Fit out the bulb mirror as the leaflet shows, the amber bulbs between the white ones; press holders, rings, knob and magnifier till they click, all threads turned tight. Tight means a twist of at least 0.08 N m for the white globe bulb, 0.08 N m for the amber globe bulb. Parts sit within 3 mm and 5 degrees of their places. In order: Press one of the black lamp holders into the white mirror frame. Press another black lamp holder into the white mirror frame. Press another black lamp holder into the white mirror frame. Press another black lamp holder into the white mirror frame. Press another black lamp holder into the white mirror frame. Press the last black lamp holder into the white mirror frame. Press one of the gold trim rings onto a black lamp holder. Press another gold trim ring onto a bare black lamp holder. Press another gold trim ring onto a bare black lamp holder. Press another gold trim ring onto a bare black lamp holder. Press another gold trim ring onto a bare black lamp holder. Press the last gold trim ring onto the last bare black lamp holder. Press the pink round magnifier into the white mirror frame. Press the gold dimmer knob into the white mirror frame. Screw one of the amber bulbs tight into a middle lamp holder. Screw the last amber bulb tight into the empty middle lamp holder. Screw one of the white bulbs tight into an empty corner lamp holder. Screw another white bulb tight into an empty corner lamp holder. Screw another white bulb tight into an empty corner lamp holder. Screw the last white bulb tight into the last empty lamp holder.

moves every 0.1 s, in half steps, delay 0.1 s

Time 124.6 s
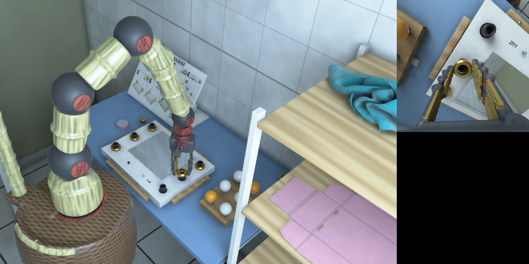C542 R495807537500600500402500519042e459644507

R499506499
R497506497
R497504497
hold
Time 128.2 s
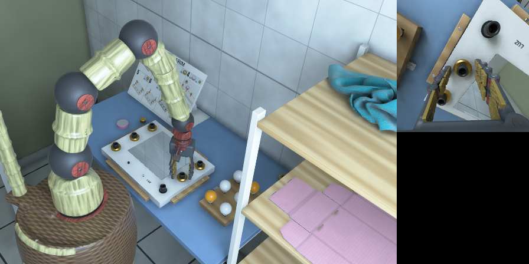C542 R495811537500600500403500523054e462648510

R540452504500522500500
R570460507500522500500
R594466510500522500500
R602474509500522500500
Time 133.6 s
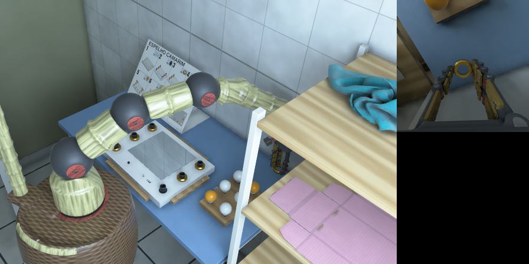C542 R591805544501600500460500592042e505684508

R394464477
R391472477
R390478475
R388482474
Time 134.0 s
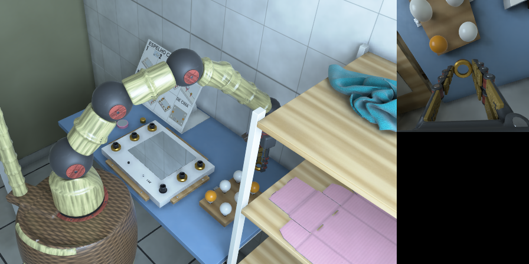C542 R569798540501600500460500592042e492664505

R388484474
R388488474
R388492474
R390494475
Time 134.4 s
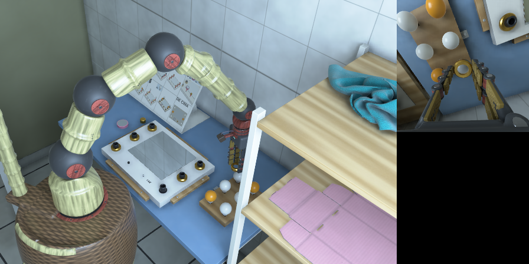C542 R545795534501600500460500592042e478651501

R390496475
R388500474
R388502474
R390504475
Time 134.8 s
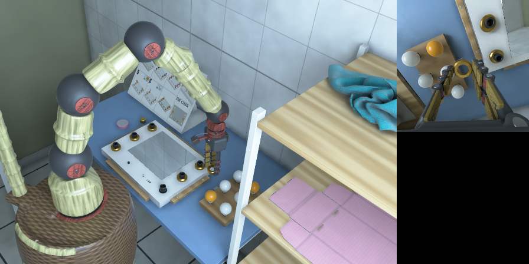C542 R522795529501600500460501592042e465642498

R390508475
R390510475
R390514475
R395520475
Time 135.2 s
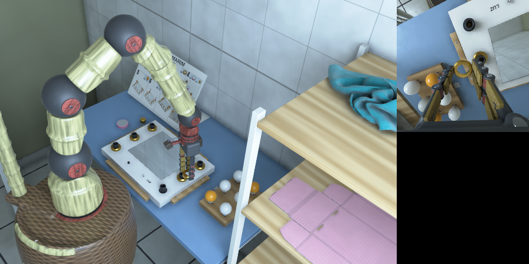C542 R498797524501600500460501592042e453637496

R404528478
R431532483
R461530492
R484520496
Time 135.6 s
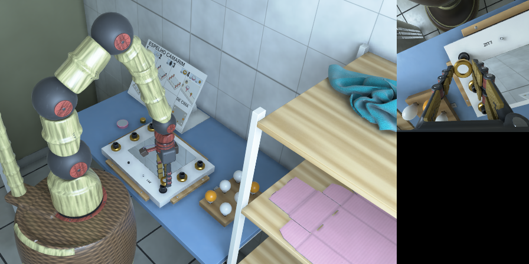C542 R478803520501600499460501592042e447637496

hold
hold
hold
R500500497
